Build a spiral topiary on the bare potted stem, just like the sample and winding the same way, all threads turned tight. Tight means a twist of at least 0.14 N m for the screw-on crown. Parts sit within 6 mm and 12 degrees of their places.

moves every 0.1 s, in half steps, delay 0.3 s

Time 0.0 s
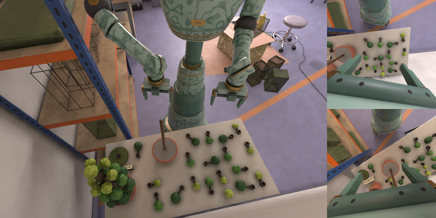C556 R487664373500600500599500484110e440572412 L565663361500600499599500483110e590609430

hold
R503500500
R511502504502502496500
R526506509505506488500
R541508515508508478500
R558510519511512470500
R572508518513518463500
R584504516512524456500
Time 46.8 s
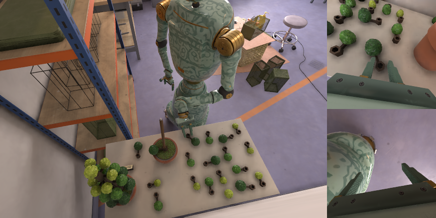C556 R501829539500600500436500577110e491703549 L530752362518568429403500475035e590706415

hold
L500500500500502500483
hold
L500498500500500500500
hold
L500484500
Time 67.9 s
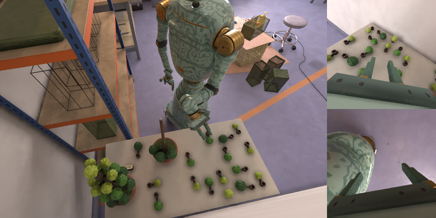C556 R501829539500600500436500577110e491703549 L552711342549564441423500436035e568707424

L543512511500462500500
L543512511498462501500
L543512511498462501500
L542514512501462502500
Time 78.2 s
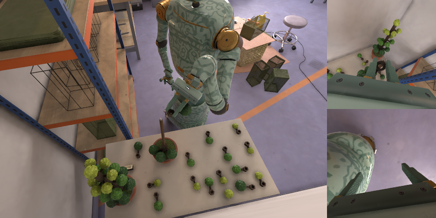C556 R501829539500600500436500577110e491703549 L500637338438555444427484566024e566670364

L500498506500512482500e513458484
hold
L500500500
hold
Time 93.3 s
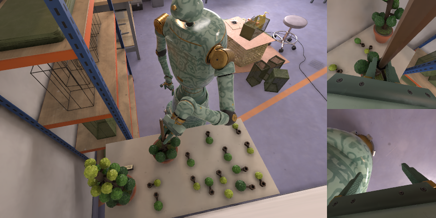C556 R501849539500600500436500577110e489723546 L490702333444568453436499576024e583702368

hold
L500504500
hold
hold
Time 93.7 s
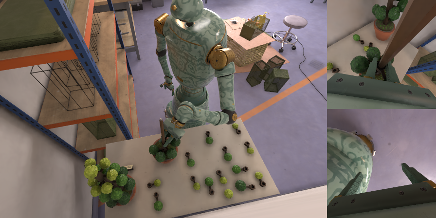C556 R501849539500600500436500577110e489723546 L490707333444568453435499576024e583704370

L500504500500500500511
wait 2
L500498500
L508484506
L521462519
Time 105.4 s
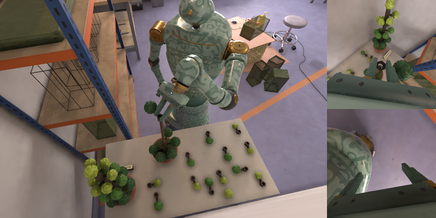C556 R487849517500600500413500550110e474723519 L490641333446570453435501576024e567657363

L500550500e504544505
L500574500
L500596500
L501604502
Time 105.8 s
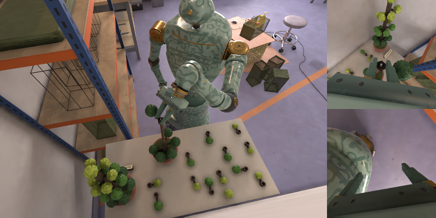C556 R487849517500600500413500550110e473723519 L490649333446570453435501576024e569664363

L501606502
L501606502e525570523
L500606500500498500500e525566526
L501606502e526560528
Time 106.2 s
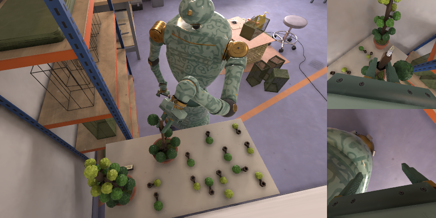C556 R487849517500600500413500550110e473723519 L490671333446570453435501576024e574680366

L501600502e528552527
L501576502e522536520
L501548502e513522512
L501526502
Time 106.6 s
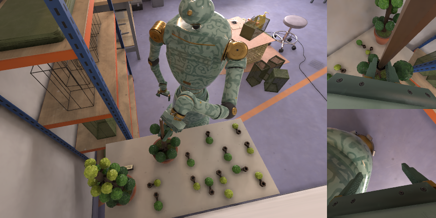C556 R487849517500600500413500550110e473723519 L490694333446570453435501576024e580693372

L501516502
hold
hold
hold
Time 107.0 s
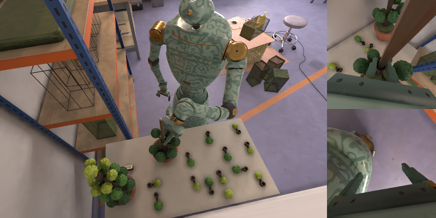C556 R487849517500600500413500550110e473723519 L490701333446569453435501576024e582697374

L501506502500500497511
hold
L500504500502500499500
hold
L506488508
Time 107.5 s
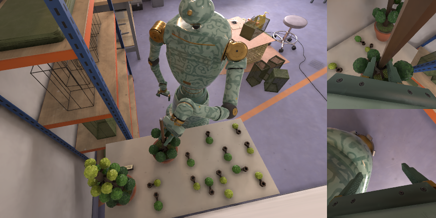C556 R487849517500600500413500550110e473723519 L490701333446570452435502576035e582697374

L520462520
L541448523500496500500
L562456518500486500500
L577476508500476500500
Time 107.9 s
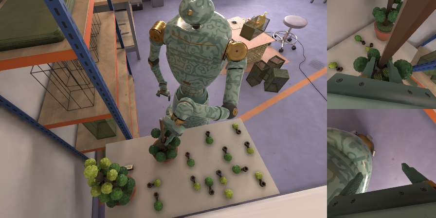C556 R487849517500600500413500550110e473723519 L492698335446570453435501576035e583696373

L586498496502468499500e538514508
L589512488502462499500
L589520485500460497500
L589526485499460498500
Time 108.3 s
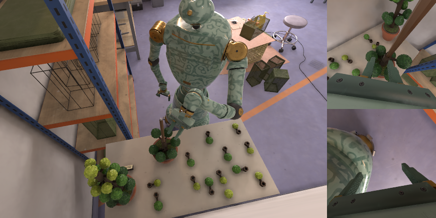C556 R487849517500600500413500550110e473723519 L505693337452570447426501567035e589696372

L589530488499460498500
L589534491500460497500e538526526
L586538493502460499500e534528531
L584542500500460500500
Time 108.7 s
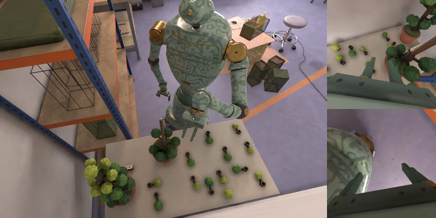C556 R487849517500600500413500550110e473723519 L526698334472570434409501540035e601701376

L583544506499460498500
L580546511499460498500
L577548517499458498500
L578550521497458497500
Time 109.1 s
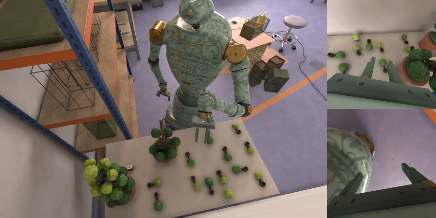C556 R487849517500600500413500550110e473723519 L542706333489570430401501516035e607705381

L576550525497460497500
L573550530499460498500
L571550532497460500500
L568554531497460500500
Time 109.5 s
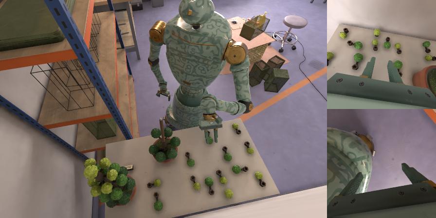C556 R487849517500600500413500550110e473723519 L560718337513569429401502483035e615713394

L567556530499460498500
L559556524499462498500
L547552513499468498500
L529536504500478500500
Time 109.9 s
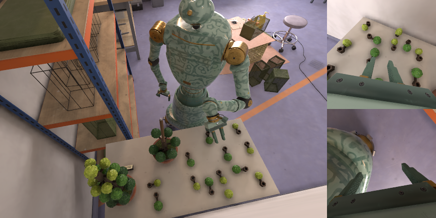C556 R487849517500600500413500550110e473723519 L575730344533568435410501456035e619718406

L513516503
hold
hold
hold
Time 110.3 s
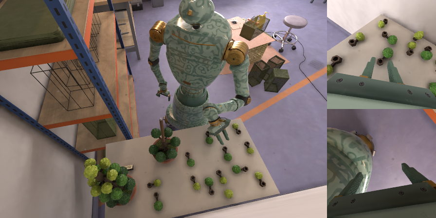C556 R487849517500600500413500550110e473723519 L582738345544568441419501441035e620720410

hold
L508520485
L517542470
L519554466498500501500
L513552476
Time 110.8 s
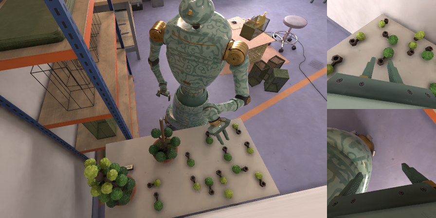C556 R487849517500600500413500550110e473723519 L582739344544568441419501441035e621719409

L510540487
L503528495
L502516499
hold
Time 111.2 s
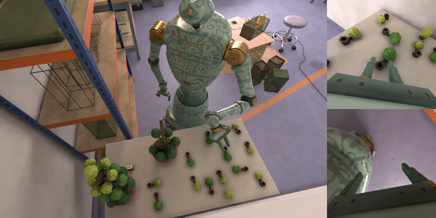C556 R487849517500600500413500550110e473723519 L585749339544568441419501441035e626715405

hold
hold
L500498500500500500483
hold
hold
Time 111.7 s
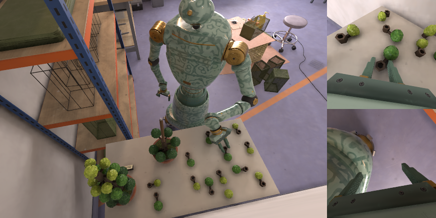C556 R487849517500600500413500550110e473723519 L585752338543568441419500441035e627714404

hold
L500484500
L500456500500500500492
L500428497500506500500e506494495
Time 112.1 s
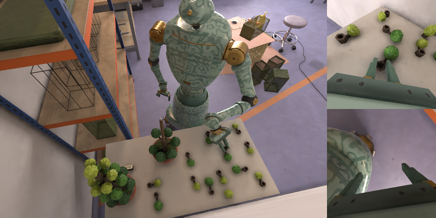C556 R487849517500600500413500550110e473723519 L585752338543568441419500441024e627714404

L498408488500516500500
L495400478500526500500
L491400471500530500500
L486398465500530500500
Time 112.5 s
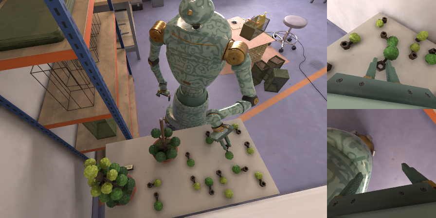C556 R487849517500600500413500550110e473723519 L585738337539568438416500446024e628713403

L479400463500530500500
L470402465500530500500
L464404470500530500500
L457406476500532500500
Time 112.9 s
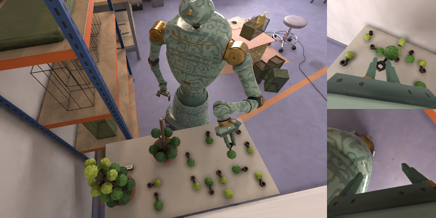C556 R487849517500600500413500550110e473723519 L582717330525569431406500467024e630706394

L446406483500532500500
L438408489500530500500e463458440
L434412496500530500500e480430433
L431416505500532500500e494410434
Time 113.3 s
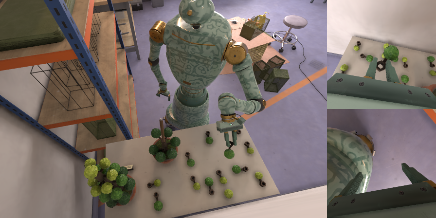C556 R487849517500600500413500550110e473723519 L573696325508569428401501490024e624701383

L427418512501532502500e494404440
L425422519501532502500e487406448
L423424523503532503500e480412457
L422428529501530504500e469426466
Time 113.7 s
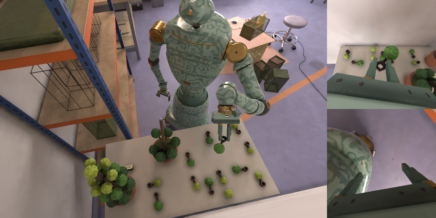C556 R487849517500600500413500550110e473723519 L558677325492569428401502512024e620683369

L419430534501530504500e454442471
L419432537500532503500e451444476
L418434540501532502500e446446480
L420434544500532503500
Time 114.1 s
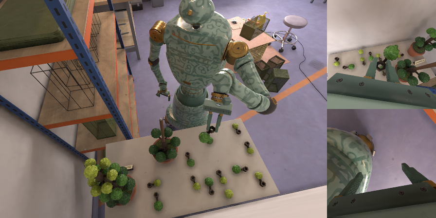C556 R487849517500600500413500550110e473723519 L541662332476569432406501534024e613666361

L421438546500532503500
L420438544500532503500
L420438544500530503500
L417444535500530503500e416482503
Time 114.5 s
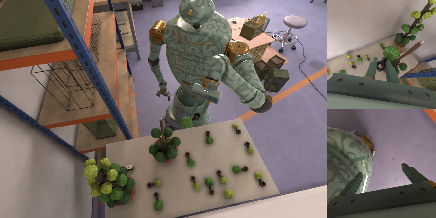C556 R487849517500600500413500550110e473723519 L524648341460569440417500556024e600656358

L415456520500530503500
L425476498498522501500
L445498478498510501500
L471508475
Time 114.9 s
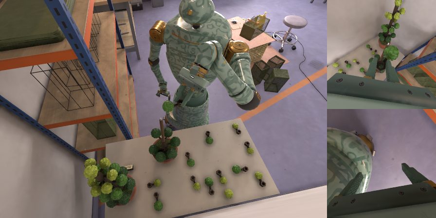C556 R487849517500600500413500550110e474723519 L506636348446569451432499573024e582651358

L490508485
hold
hold
hold
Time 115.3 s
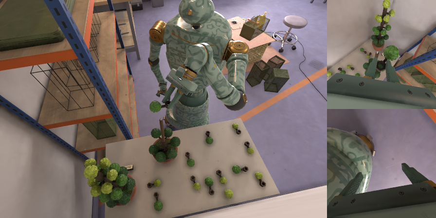C556 R487849517500600500413500550110e474723519 L498636345444568453435499576024e575653360

L489502483500502500500
L479504468e471518509
L476506465500502500500
L479504468
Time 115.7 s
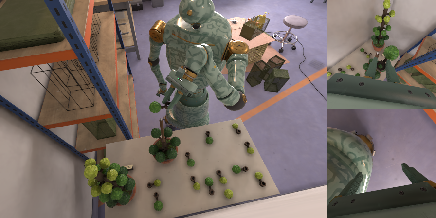C556 R487849517500600500413500550110e474723519 L497636343444568453436500577024e573655361

L481502471
L482506473
L488510479
L493514488498502501500
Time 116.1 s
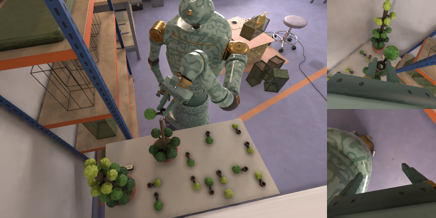C556 R487849517500600500413500550110e473723519 L492637336443568454437499577024e568657362

L499518496
L500522500500500500500
L501524502
L501526502
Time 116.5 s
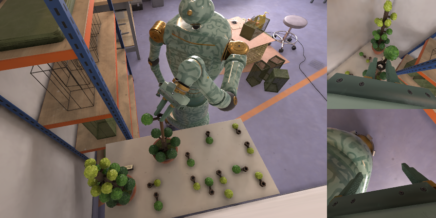C556 R487849517500600500413500550110e473723519 L490640333443568454437500578024e567660363

L501534502e504532505
L500548500e504542507
L500570500e513556510
L500586500e522566513
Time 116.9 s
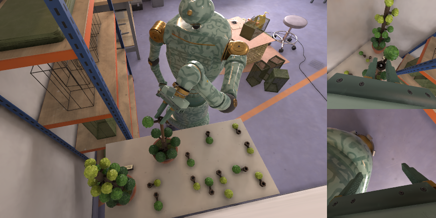C556 R487849517500600500413500550110e473723519 L490647333443568454437499578024e568665364

L500596500e524570516
L502596499e527568519
L501596502e526564522
L501596502e526560525
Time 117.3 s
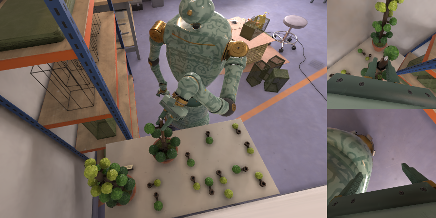C556 R487849517500600500413500550110e473723519 L490661333443568454437499578024e571674365

L500596500
L500592500
L503570500
L501546502
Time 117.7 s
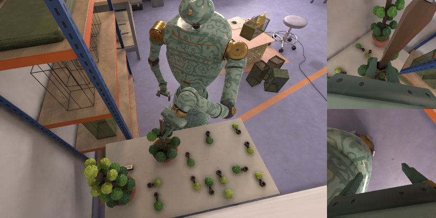C556 R487849517500600500413500550110e473723519 L490685333443568454437499578024e578691371

L501526502
L500516500
L500508500
hold
